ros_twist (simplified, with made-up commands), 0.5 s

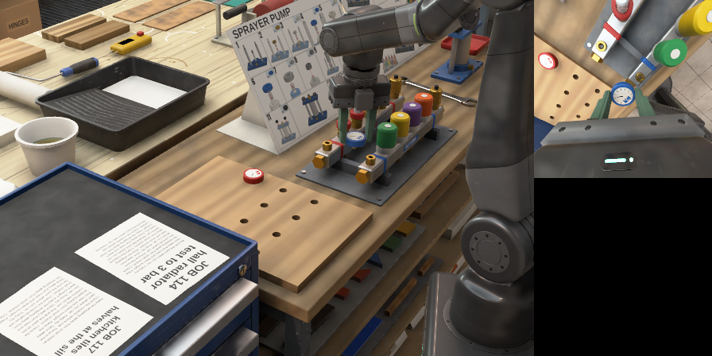R 346 -267 141, 1 1 -100, -93 -36 -1, 42. Base. Camera 230 1045 846, 19 -83 -53, -97 -22 0

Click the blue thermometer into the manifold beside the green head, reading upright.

twist: {linear: {x: -0.055, y: -0.039, z: -0.041}, angular: {x: 0.00, y: 0.00, z: 0.18}}
gripper: {position: 0.032}
cmd_vel: {linear: {x: 0.000, y: 0.000}, angular: {z: 0.000}}
